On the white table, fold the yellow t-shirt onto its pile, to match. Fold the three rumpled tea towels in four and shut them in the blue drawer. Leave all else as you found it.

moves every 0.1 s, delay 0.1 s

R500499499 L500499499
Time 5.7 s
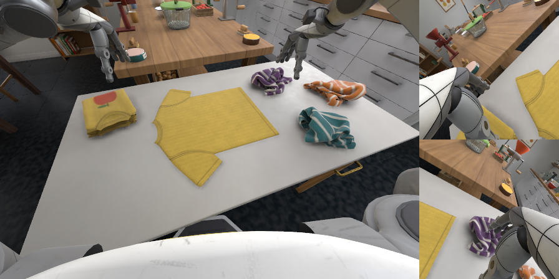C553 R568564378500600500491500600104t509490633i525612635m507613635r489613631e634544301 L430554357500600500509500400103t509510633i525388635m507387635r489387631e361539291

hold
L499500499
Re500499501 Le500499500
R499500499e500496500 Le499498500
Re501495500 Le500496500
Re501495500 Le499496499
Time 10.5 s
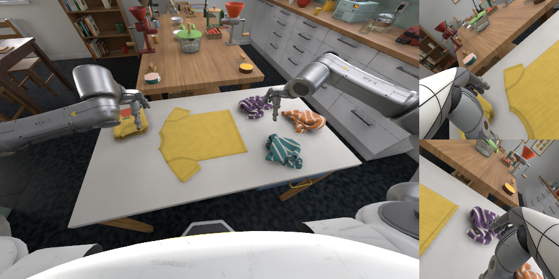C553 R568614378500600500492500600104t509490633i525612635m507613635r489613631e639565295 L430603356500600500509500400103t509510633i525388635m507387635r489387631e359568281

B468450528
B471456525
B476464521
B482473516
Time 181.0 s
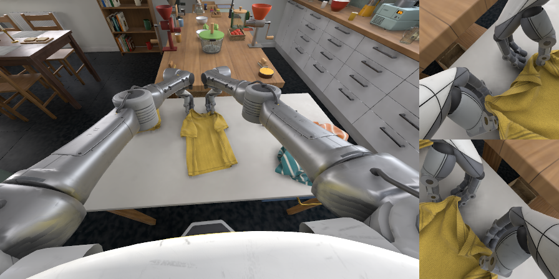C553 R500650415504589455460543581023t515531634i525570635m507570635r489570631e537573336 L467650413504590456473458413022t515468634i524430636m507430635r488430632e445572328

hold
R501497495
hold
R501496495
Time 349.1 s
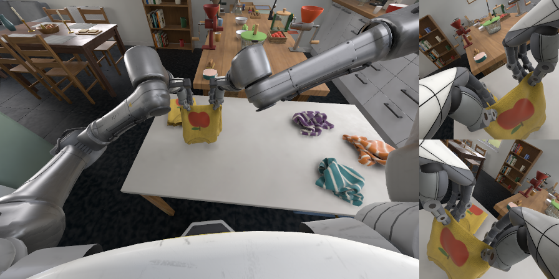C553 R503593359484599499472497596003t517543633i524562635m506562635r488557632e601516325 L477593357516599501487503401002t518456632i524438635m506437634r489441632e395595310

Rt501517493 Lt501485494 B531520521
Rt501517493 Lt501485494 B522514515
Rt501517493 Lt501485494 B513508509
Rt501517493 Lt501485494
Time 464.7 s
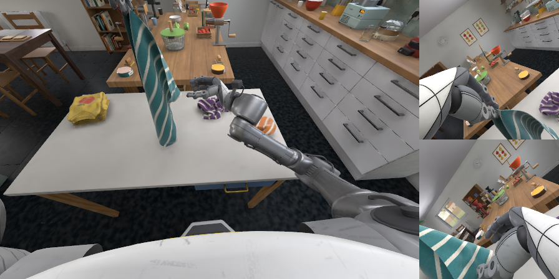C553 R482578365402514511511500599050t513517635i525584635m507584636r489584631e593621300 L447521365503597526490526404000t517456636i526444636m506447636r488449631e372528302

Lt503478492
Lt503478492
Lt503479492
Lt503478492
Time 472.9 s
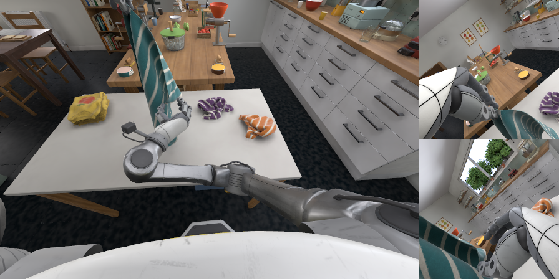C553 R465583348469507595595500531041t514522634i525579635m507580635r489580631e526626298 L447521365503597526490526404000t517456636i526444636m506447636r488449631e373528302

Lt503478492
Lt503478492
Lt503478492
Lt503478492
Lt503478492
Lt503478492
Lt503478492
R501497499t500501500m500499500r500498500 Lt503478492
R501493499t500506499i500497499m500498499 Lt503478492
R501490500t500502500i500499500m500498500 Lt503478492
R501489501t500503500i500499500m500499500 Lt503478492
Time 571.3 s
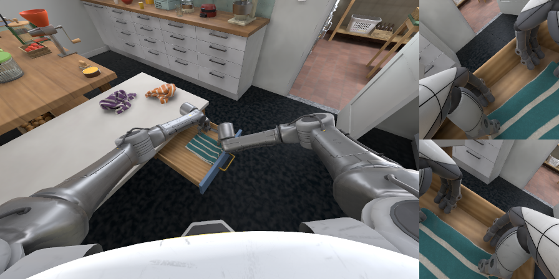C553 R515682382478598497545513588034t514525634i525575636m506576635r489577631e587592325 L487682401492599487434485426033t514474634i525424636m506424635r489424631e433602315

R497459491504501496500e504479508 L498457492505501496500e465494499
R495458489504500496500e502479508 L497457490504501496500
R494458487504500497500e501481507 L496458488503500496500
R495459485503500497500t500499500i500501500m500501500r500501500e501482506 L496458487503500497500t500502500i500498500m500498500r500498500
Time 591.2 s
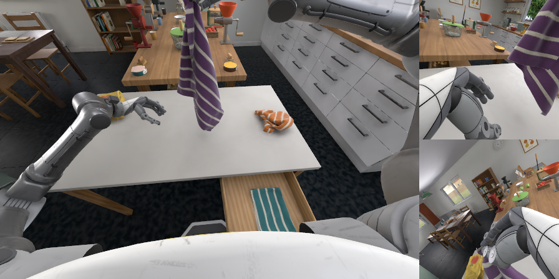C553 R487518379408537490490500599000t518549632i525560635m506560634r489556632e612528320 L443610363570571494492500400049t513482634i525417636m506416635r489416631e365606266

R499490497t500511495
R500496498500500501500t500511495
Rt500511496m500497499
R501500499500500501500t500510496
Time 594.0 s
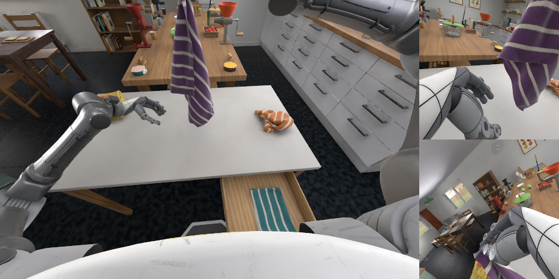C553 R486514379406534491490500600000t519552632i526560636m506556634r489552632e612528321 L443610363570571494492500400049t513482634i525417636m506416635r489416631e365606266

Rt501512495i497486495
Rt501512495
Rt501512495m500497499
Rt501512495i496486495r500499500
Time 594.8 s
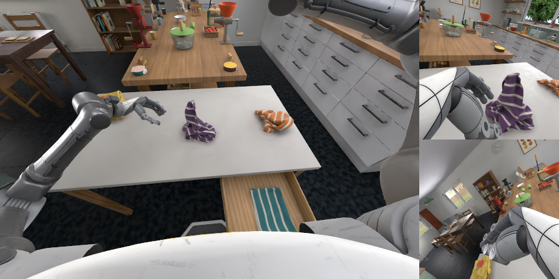C553 R486514379406534491490500600000t519552632i526559636m506555634r489552632e612528321 L443610363570571494492500400049t513482634i525417636m506416635r489416631e365606266

Rt501513494
Rt500505498i498490496m500499500
Rt499496501i499495498m501502501
Ri499495499
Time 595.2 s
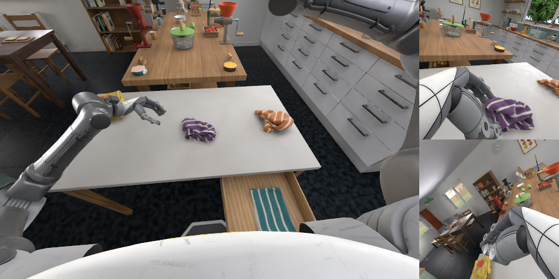C553 R486514379406534491490500600000t519551632i526559636m506555634r489555632e612528321 L443610363570571494492500400049t513482634i525417636m506416635r489416631e365606266

Ri499496499
Rt500498500
hold
R502504499501499499500t499497500i499499499m500502500r500503500
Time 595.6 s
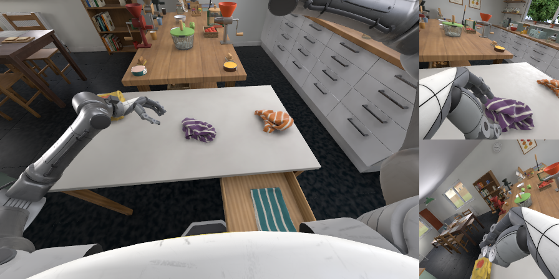C553 R486514379406534491490500600000t518548632i526557636m507556634r489555632e612528321 L443610363570571494492500400049t513482634i525417636m506416635r489416631e365606266

R503513501502497496500t498486501i501510501m500510501r499513501
R504524504504495494500t496474501i501521501m500519501r500523501
R505534506507492492500t495472501i500522501m500522501r500525499
R505541507508491490500t497481500i499518499m500518500e501503500
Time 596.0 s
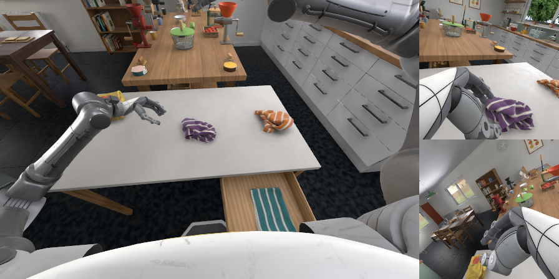C553 R487522380409540487484496599025t515530634i527571637m507570635r489572633e613529320 L443610363570571494492500400049t513482634i525417636m506416635r489416631e366606266

R505542507508491489500r500508499
R504541506508491489500t500498500i499504499
R502541506507491489500
R501540507507491489500
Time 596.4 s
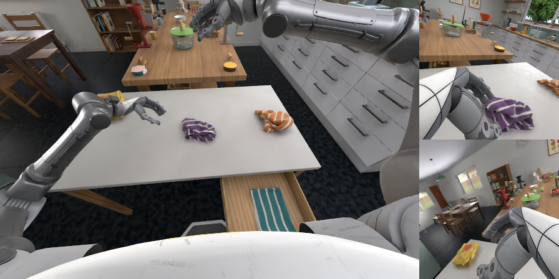C553 R489543384421557480468488594051t513517634i525584636m507584635r489584631e612532321 L443610363570571494492500400049t513482634i525417636m506416635r489416631e365606266

R500539507508491489500t500501500
R500539506508491489500
R499539506508491489500
R499538506508491489500e487510510
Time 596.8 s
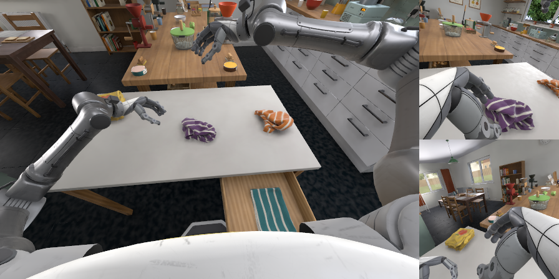C553 R490561387434571478453484587050t513518634i525584636m507584635r489584631e608537325 L443610363570571494492500400049t513482634i525417636m506416635r489416631e365606266

R499537506508491489500e486509510
R498536506510491491500e488515509
R497537506512491496500e489523509
R496537506512490499500
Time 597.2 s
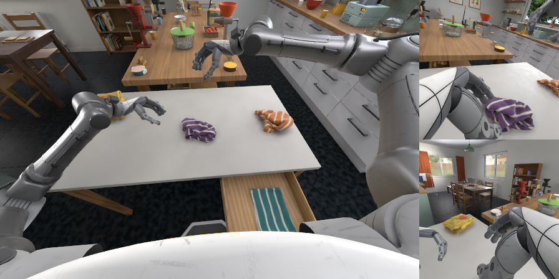C553 R489578390446582480439478576050t513518634i525584636m507584635r489584631e604543328 L444610363570571494492500400049t513482634i525417636m506416635r489416631e366606266

R495535507513490500500
R492534506513490501500
R491533506513490501500
R490533506513490501500
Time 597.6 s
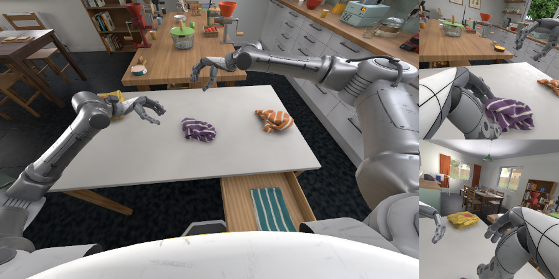C553 R486593394448584487429465561050t513518634i525584636m507584635r489584631e600556330 L443610362570571494492500400049t513482634i525417636m506416635r489416631e365606266

R489533506513490501500
R488534506513490501500e480535503
R488534506513490501500
R488534505513490501500
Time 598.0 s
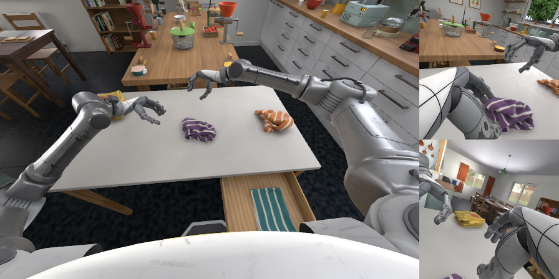C553 R481608397448585496421454541050t513518634i525584636m507584635r489584631e592571332 L443610362570571494492500400049t513482634i525417636m506416635r489416631e366606266

R489535505513490500500
R491535505513491500500
R492537504512491501500
R493537503510492502500
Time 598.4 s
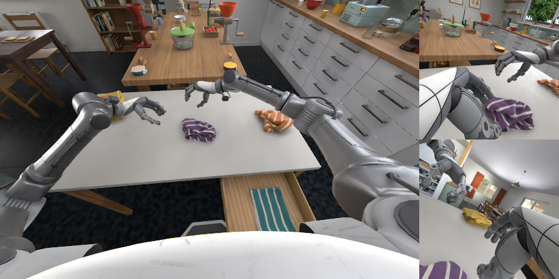C553 R476624400447585504417448521050t513518634i525584636m507584635r489584631e582587330 L444610362570571494492500400049t513482634i525417636m506416635r489416631e366606266

R495535502507494503500e473526495
R497531502505496503500e476519496
R498524501504497502500
R499515500502498501500
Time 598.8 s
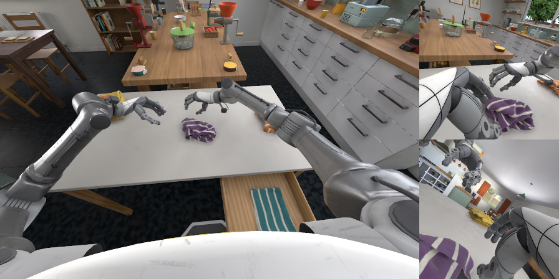C553 R474638401443582506418443510050t513518634i525584636m507584635r489584631e573596328 L444611362570571494492500400049t513482634i525417636m506416635r489416631e366606266

R500505500
hold
hold
hold
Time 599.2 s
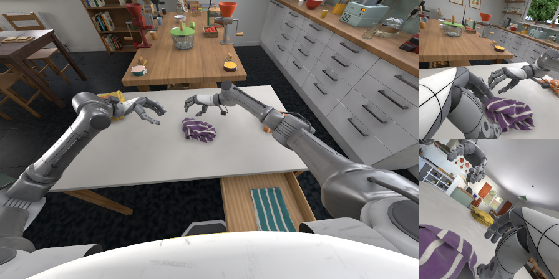C553 R474639402443582506419443509050t513518634i525584636m507584635r489584631e571597328 L444611362570571494492500400049t513482634i525417636m506416635r489416631e366606266

hold
hold
R502498499
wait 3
R500503498
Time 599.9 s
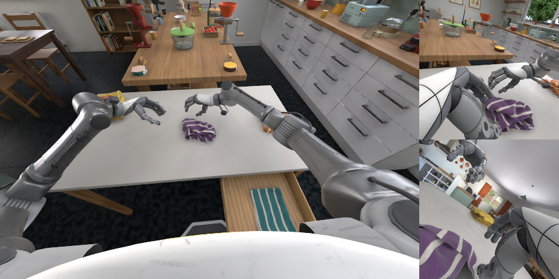C553 R474639402443582506419443509050t513518634i525584636m507584635r489584631e571597328 L444611362570571494492500400049t513482634i525417636m506416635r489416631e366606266

R501507498
R501510497
R501511497
R501511497
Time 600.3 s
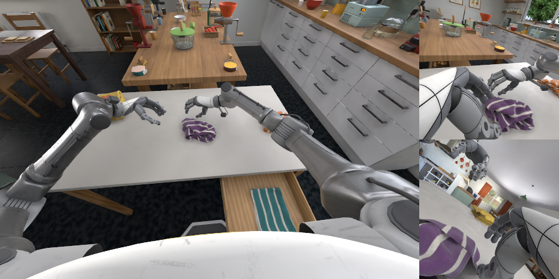C553 R474644401443582506419443509050t513518634i525584636m507584635r489584631e570599327 L444611362570571494492500400049t513482634i525417636m506416635r489416631e366606266

R501510497
R501508497
R501506498
R499503498
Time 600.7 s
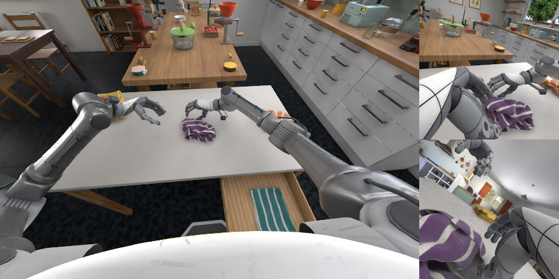C553 R474648401443582506419443509050t513518634i525584636m507584635r489584631e568601326 L444611362570571494492500400049t513482634i525417636m506416635r489416631e366606266

R497501498
R494500498
R491499498
R492499498
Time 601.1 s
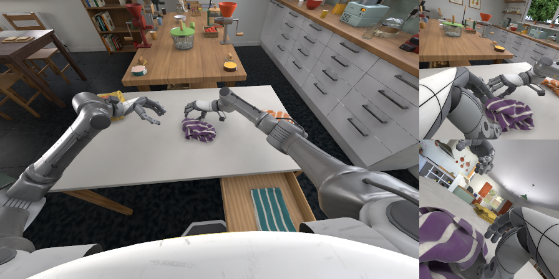C553 R472648400443582506419443509050t513518634i525584636m507584635r489584631e567601326 L444611362570571494492500400049t513482634i525417636m506416635r489416631e366606266

R495499498
R498499498
hold
Rt500500501
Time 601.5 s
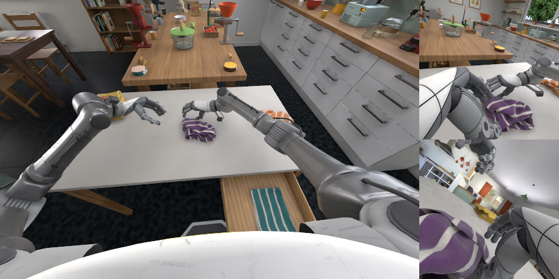C553 R469649400443582506418443509050t513518634i525584636m507584635r489584631e565601326 L444611362570571494492500400049t513482634i525417636m506416635r489416631e366606266

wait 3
Rt501503500i500495500m500497500r500496500
Ri500498499m500499500
Rt501510499i499494499m500498500
Rt501517497i499491498m500495499r500495500
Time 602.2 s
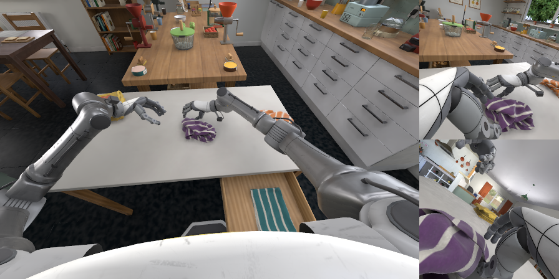C553 R469649400443582506418443509045t514521634i525581636m507582635r489581631e565601326 L444611362570571494492500400049t513482634i525417636m506416635r489416631e366606266

Rt501514497
Rt499497501i501501501m500498501r500498500
R501498499t499492502i501501501m500497501r500499500
Rt499498501m499500500r500497500
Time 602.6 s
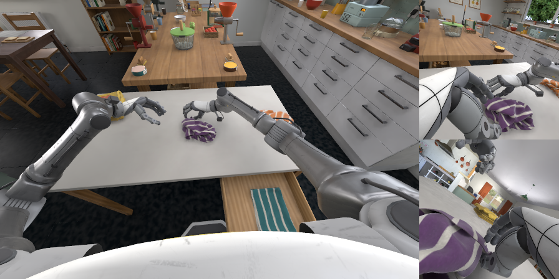C553 R469649400443582506419443509026t516534632i524574634m507578635r489576631e565601326 L444611362570571494492500400049t513482634i525417636m506416635r489416631e366606266

Rt501511498i499494499m500497499r500496500
Rt501517496i499492498m500497499r500496500
Rt501516495i499491498m500495499r500497500
Rt500512496i500493498m500495499r500497500
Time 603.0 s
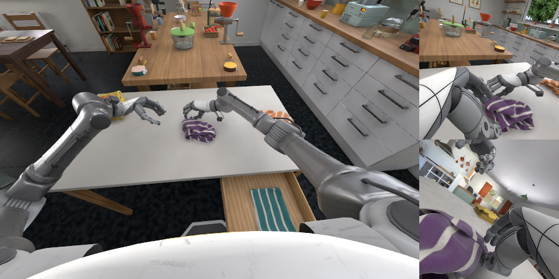C553 R469648400443582506419443509019t517538632i524571634m507575635r489573631e565601326 L444611362570571494492500400049t513482634i525417636m506416635r489416631e366606266

Rt499507498i500495499m500496499r500497500
Rt499504499i500496499m500497499
Rt499503500m500497500r500497500
Rt499503499i500497500
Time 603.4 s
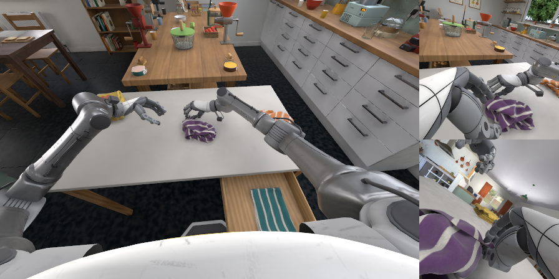C553 R469648400443582506419443509002t519548629i524564633m506569633r489569631e565601326 L444611362570571494492500400049t513482634i525417636m506416635r489416631e366606266

Rt499504499i499496500m500498500r500498500
Rt499505499i499495499m500497500r500498500
Rt499505499i499495499r500498500
Rt499506498i500494498m500497500r500497500
Rt499507498i500493498r500497500
Rt500507498i499492498m500498500
Rt500507498
Rt500508497i499491498m500498500r500498500
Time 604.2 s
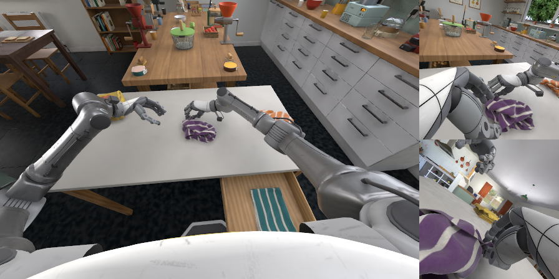C553 R469648400443582506419443509000t519549631i525564635m506563634r489562631e565601326 L444611362570571494492500400049t513482634i525417636m506416635r489416631e366606266

Rt500509497i499490497
Rt500509497m500498500r500498500
Rt500510496m500498499r500498500
Rt500510496i498489496m500498499
Rt500510495r500498500
Rt500510496m500498500
R501496498t500510496
R501493498t500510496
R501490499t500510495i499488496
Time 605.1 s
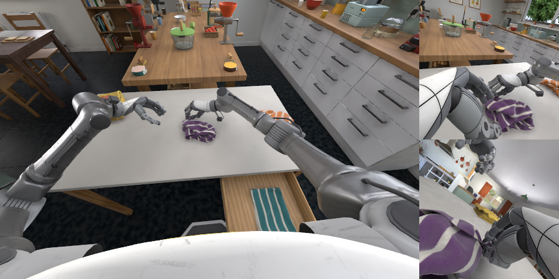C553 R469648400443582506419443509000t519550631i524564635m507561634r489559631e565601326 L444611362570571494492500400049t513482634i525417636m506416635r489416631e366606266

R501487499t500510495e504493504
R501485499t500510496e506491503
R502485499t500511496
R502484499t500511496
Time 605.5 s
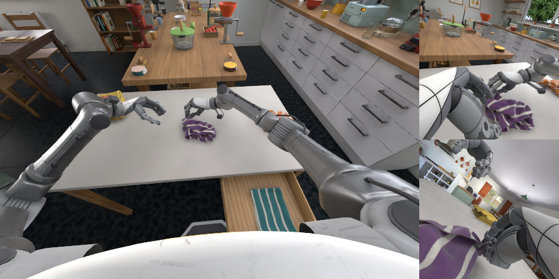C553 R469643400443582506418443509000t519549631i525563635m507561634r489559631e569598328 L444610362570571494492500400049t513482634i525417636m506416635r489416631e366606266

R501485498t500511495m500498499
R500486498t500511495r500499500
R501487499t500511495
R502490499t500511495
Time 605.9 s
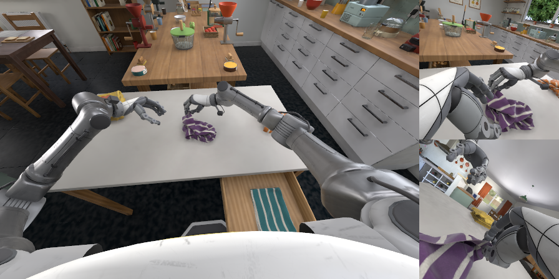C553 R469637400443582506418443509000t519550631i526563635m507561634r489558631e571596329 L444610362570571494492500400049t513482634i525417636m506416635r489416631e366606266

R501492499t500511495
Rt500511495
Rt500511495
R501499498t500511495
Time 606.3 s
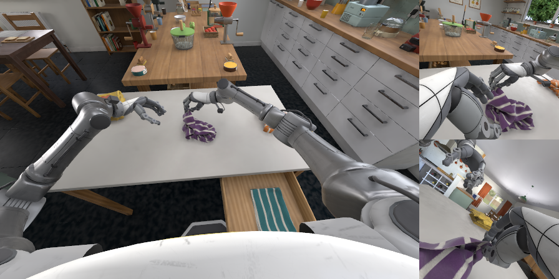C553 R469635400443582506418443509000t519550631i526563635m507561634r489558631e571595329 L444610362570571494492500400049t513482634i525417636m506416635r489416631e366606266

Rt500511495
Rt500511495
Rt500511495
R502494498500502500500t500511495 L501498500500500499500t500503500i500497500m500498500r500497500
R503487496500503500500t500511495
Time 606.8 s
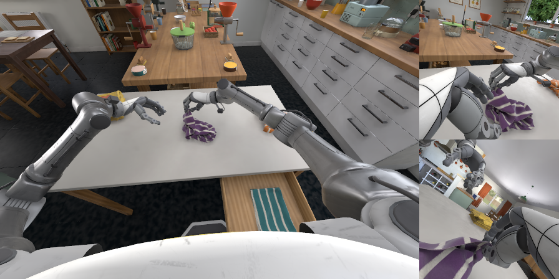C553 R469634400443582506419443509000t519550631i526563635m507561634r489558631e571595329 L444610362571571494492500400049t513482634i525416636m506416635r489416631e366606266

R505478494500505501500t500511495 L501496500500499497500i500498500m500498500
R506470492500508501500t500511495e527481503 L501494500501499496500
R507466491499509500500t500511495 L501494500501499496500
R507464490499509500500t500511495 L501494500500499496500
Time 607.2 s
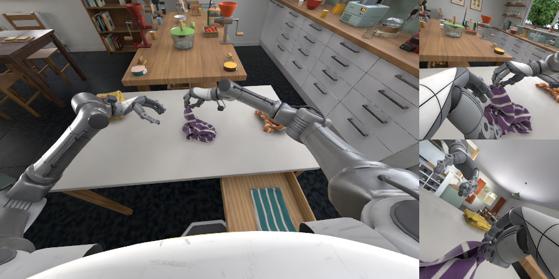C553 R471623398444582512420443519000t519550631i526563635m507561634r489558631e584587330 L444608363574567495493501400054t513484634i525414636m506414635r489413631e366607265

R507465490499509501500t500511495 L501494501500498495500
R507465491499509501500t500511495 L501494501500498495500
R506464489499508501500t500511495 L501494501500499495500
R505464487499508502500t500511495 L501493501500499495500
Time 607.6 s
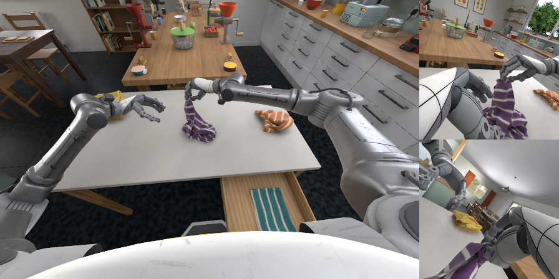C553 R474608395446582518423443530000t519550631i526563635m507561634r489558631e594574330 L444606364579561497495501400054t513484634i525414636m506414635r489413631e367609265

R506466489498509502500t500511495 L501494500500499496500
R508466492499510501500t500511495 L501494500500499496500
R508465492499510501500t500511495 L500494501501498495500
R508465492500509501500t500511495 L500493501501498494500
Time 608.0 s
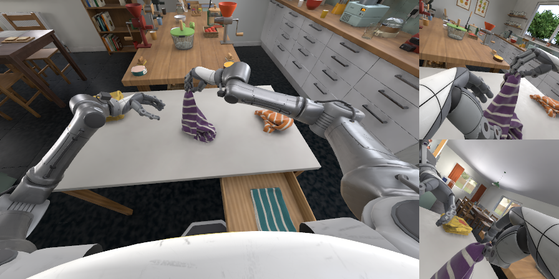C553 R477593391448582524429443541000t519550631i526563635m507561634r489558631e597583326 L444604365583556499497501400054t513484634i525414636m506414635r489413631e367610264

R508465492500509500500t500511495 L501493501500499494500
R508465492500510500500t500511495 L501493501500499495500
R508466492500510500500t500511495 L501493501500498495500
R509466491500509500500t500511495 L501493501500498494500
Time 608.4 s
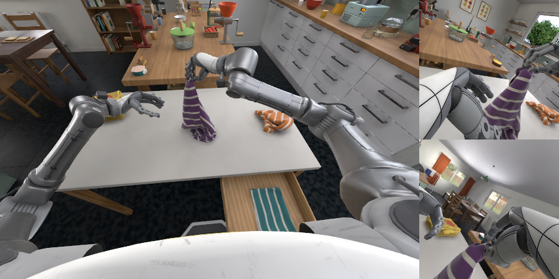C553 R480579388452582531436443551000t519550631i526563635m507561634r489558631e597584326 L444601366587548500500501400054t513484634i525414636m506414635r489413631e369612263

R509465491500509500500t500511495 L501493501500499494500
R509465492500510500500t500511495 L501494501500499494500
R508465492500510500500t500511495 L501493501500498495500
R508465492500509500500t500511495 L501493501500498495500
